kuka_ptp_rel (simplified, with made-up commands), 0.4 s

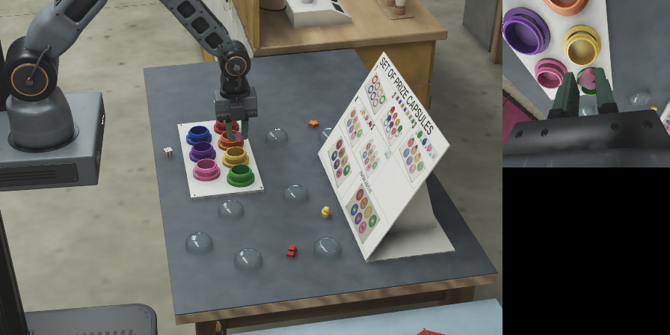R joints -4 36 108 -1 36 -88, 500 26 91, 1 -1 -100, 100 3 1, 24. Torso joints 583. Base. Camera 403 -1650 1084, 6 84 -55, 100 -9 -2

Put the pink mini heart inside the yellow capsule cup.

PTP_REL {A1 -1.22, A2 0.35, A3 1.19, A4 0.56, A5 -1.84, A6 -0.56}
GRIP(21.5)
